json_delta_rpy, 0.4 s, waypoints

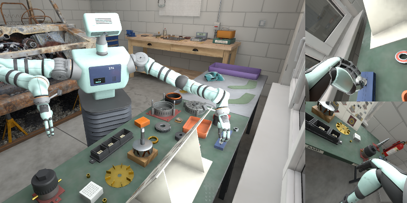R 374 -320 114, -12 0 -99, 99 0 -12, 81, tips 13 -10 103, 18 89 104, 3 90 105. L 703 420 50, 0 0 -100, -97 26 0, 15, tips 13 -29 102, 19 -57 104, 5 -56 104. Base. Camera 1235 -213 606, -81 39 -43, 43 90 1

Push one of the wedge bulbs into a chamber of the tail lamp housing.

{"right": {"position": {"x": 0.1, "y": 0.1, "z": 0.0}}, "left": {"position": {"x": -0.6, "y": 0.4, "z": -7.7}, "rotation": {"roll": 0.1, "pitch": 0.0, "yaw": 0.0}, "grip": 0.35, "thumb": {"thumb_x": -0.7, "thumb_y": 10.5, "thumb_z": 1.8}, "index": {"index_x": 0.5, "index_y": -2.7, "index_z": 0.6}, "middle": {"middle_x": 0.0, "middle_y": -2.6, "middle_z": 1.1}}, "base": {"forward": 0.1, "left": 0.0, "turn_left": 0.0}}
